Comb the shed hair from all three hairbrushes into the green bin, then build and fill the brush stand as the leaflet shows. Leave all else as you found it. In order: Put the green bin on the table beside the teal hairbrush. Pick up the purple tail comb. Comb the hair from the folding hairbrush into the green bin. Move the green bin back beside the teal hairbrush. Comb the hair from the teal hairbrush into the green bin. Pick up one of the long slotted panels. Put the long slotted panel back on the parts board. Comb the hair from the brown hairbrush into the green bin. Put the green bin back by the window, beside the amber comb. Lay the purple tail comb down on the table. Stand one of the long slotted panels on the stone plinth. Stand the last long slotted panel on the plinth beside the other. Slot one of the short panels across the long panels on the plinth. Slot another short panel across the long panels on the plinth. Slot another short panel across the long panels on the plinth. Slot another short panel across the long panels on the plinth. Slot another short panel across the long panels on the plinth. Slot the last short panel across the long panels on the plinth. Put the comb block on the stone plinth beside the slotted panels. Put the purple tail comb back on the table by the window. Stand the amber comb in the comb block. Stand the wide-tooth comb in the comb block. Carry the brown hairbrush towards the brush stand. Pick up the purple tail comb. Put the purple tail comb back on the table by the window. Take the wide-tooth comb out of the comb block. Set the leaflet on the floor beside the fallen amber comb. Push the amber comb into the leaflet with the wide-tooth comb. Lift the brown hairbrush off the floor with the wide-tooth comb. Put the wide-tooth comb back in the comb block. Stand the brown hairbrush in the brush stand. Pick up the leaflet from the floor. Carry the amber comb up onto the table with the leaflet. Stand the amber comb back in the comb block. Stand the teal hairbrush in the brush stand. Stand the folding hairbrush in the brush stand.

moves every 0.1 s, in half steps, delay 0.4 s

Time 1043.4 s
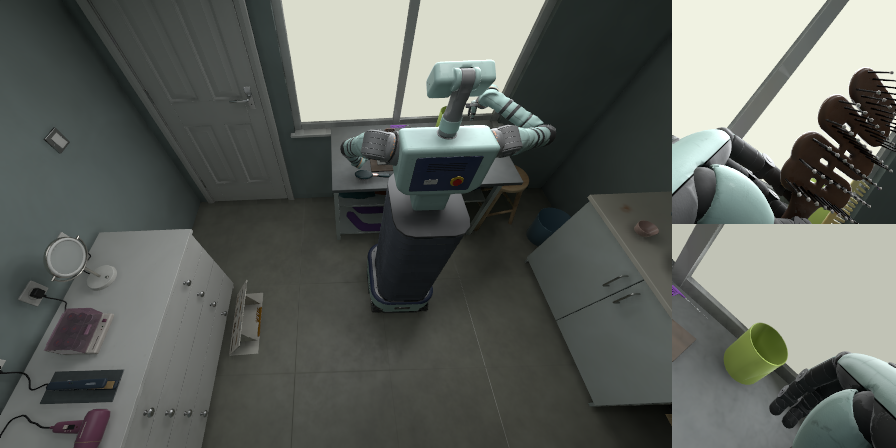C555 R666726574503600500513499599030t512518605i518560606m503561605e712699497 L564773580600497501502521402010t511475604i516451605m500453605e507724516

R490496502490476496500 L494496496m501499500
R490494504490476496500 L488496498m501500500
R488494502490476496500 L480498498
R488496502492476496500 L468498498
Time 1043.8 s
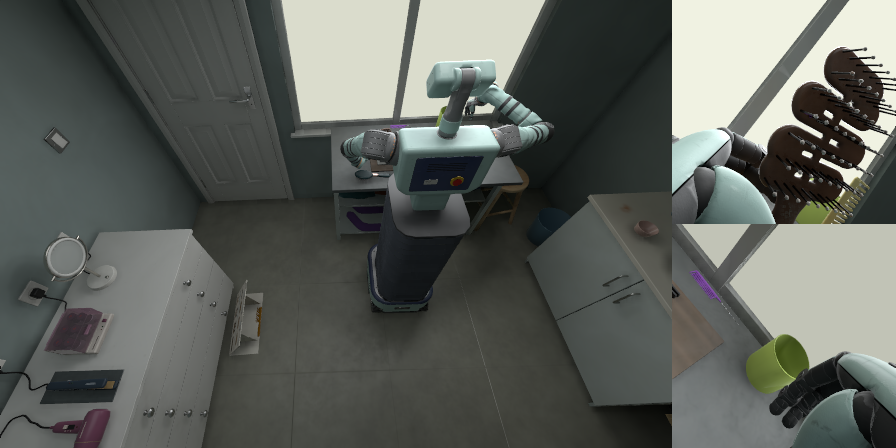C555 R664726575507600494494506600030t512518605i518560606m503561605e711698500 L564773580600497501502520402035t512485604i517437605m502437605e507724516

R488496502492476496500 L454496496
R488494502490476496500 L444492495
R488494502490476496500 L436482493
R486496504492476496500 L432468489
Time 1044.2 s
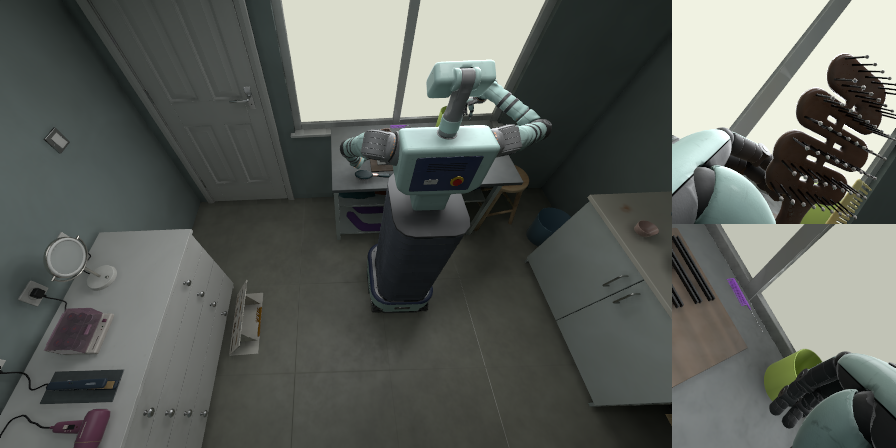C555 R662726576512599488476515596030t512518605i518560606m503561605e709697504 L562773580600498501502521402036t513485604i518437605m503436605e506724515

R486496504492476496500 L436446481
R488496502490478496500 L440430475498500498500e420428495
R488496500490478496500 L446422474494498490500e426428489
R490494502492476496500 L454424474488494484500e436438479
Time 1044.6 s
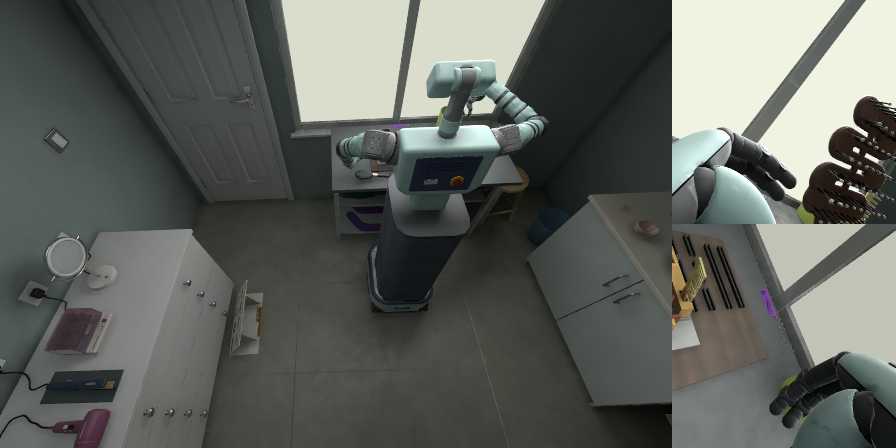C555 R659726577518597484459522589030t512518605i518560606m503561605e706696508 L550772579600498501502520402036t513485604i518437605m503436605e500722514

R490496502492476496500 L462432476480490476500
R490496502490476496500 L468436476476486468500
R490496502490476496500 L470440476474484464500
R488496502490476496500 L470440478472484464500
